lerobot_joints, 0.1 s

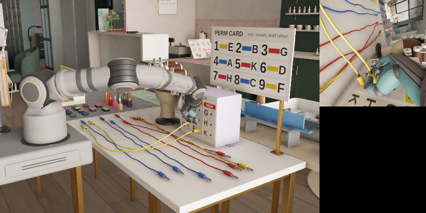R joints -131 -76 -114 68 -24 47 -110, 629 -35 82, 47 0 -88, 0 100 0, 3, tips 15 28 90, 17 49 92, 5 38 53. Torso joints 579. Base. Camera -204 -1055 486, 53 81 -25, 83 -55 0
{"j1.pos": -130.6, "j2.pos": -76.2, "j3.pos": -114.4, "j4.pos": 68.1, "j5.pos": -23.9, "j6.pos": 47.3, "j7.pos": -109.8, "grip.pos": 3, "thumb_x.pos": 15.1, "thumb_y.pos": 27.8, "thumb_z.pos": 89.6, "index_x.pos": 16.5, "index_y.pos": 48.6, "index_z.pos": 91.6, "middle_x.pos": 5.2, "middle_y.pos": 37.7, "middle_z.pos": 52.9, "t1.pos": 578.7, "forward.pos": 0.0, "left.pos": 0.0, "turn_left.pos": 0.0}

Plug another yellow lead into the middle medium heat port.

{"j1.pos": -133.8, "j2.pos": -78.0, "j3.pos": -114.5, "j4.pos": 62.2, "j5.pos": -24.0, "j6.pos": 49.4, "j7.pos": -110.5, "grip.pos": 0, "thumb_x.pos": 16.1, "thumb_y.pos": 41.8, "thumb_z.pos": 83.1, "index_x.pos": 18.2, "index_y.pos": 34.5, "index_z.pos": 82.5, "middle_x.pos": 5.2, "middle_y.pos": 37.7, "middle_z.pos": 52.8, "t1.pos": 578.8, "forward.pos": 0.1, "left.pos": 0.0, "turn_left.pos": 0.0}
